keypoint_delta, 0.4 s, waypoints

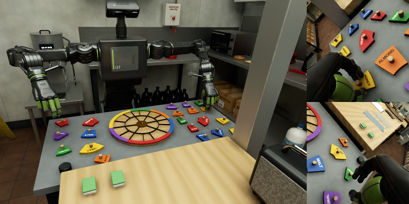R -389 392 693, 5 100 -4, 65 -6 -76, 22, tips 15 28 124, 24 65 125, 6 65 125, -10 40 66, -21 39 60. L 321 497 1004, 0 100 0, -18 0 98, 21, tips 15 -28 124, 23 -64 125, 6 -65 125, -10 -40 66, -21 -39 60. Base. Camera 522, 1 43 90, 100 -3 0

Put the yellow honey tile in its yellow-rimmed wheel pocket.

R501508500500501500500501500t500500500m500500500l500500499 L502496503504501475499499506t500491500i500508500m501508500r500500500l500500499 B500500500
